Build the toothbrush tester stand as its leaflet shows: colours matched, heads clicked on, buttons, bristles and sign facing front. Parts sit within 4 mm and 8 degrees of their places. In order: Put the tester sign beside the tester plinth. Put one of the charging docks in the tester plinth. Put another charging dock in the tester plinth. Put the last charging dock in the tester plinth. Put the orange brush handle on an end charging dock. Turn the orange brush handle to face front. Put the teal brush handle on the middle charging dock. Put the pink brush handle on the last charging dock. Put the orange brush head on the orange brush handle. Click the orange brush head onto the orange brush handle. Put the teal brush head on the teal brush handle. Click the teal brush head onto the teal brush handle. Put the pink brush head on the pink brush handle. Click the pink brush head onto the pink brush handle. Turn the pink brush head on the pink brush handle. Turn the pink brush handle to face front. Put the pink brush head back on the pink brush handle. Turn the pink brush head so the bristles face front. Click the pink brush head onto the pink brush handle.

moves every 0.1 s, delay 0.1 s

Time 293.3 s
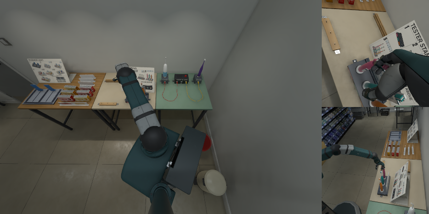C557 R412696433517593467458537583048t515515624i524578625m507579625e453594358 E436557

R500499500500500500500i499501501
R500501499505500503500m500498500
R501502498508500504500
R501502499509500505500
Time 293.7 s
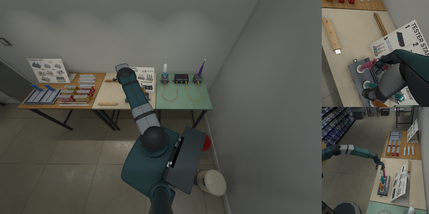C557 R412697433516594469458535584048t515515624i524578626m507578625e453595358 E436557

R500503499510500505500
R500503499509500505500
R500503499509500504500
R501503499509500504500
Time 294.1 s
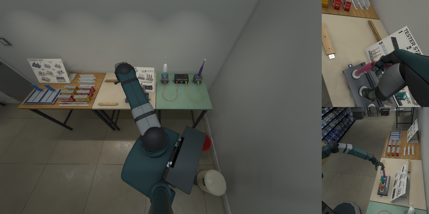C557 R412698433509598483456520588048t515515624i524578626m506578625e454588356 E436557

R501503499508500504500
R500502499506500503500i500501500m501500501
R499500500501500500500
R499498500495500498500
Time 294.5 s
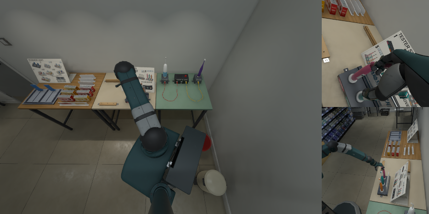C557 R412699433505600492455509589048t515515624i524578626m506578626e454584356 E436557

R500496501492500496500
R500495501491500496500m500499499
R499495501491500496500
R499496500491500496500
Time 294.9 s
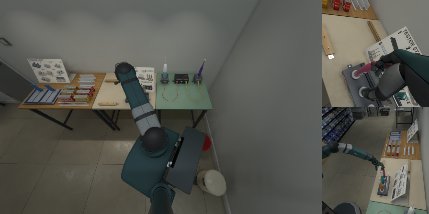C557 R412698433510598481456522587048t515515624i524578626m506578626e454587356 E436557

R499496501491500496500
R499496501491500496500
R500496501492500496500i499501499
R500497501495500497500
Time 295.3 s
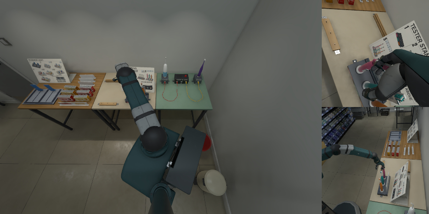C557 R412696433517593467458537583048t515515624i524578626m506578625e453594358 E436557

R500500500500500500500m501500500
R500502499505500503500
R501502499508500504500
R501502499509500505500
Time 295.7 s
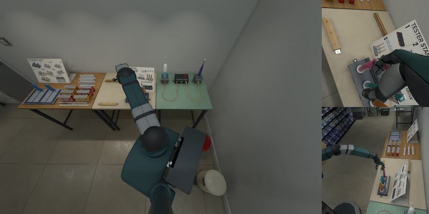C557 R412697433516594469458535584049t515515624i523579625m506579625e453595358 E436557

R500502499510500505500i500500501
R500503499509500505500m501499499
R501504498509500504500
R501503498509500504500
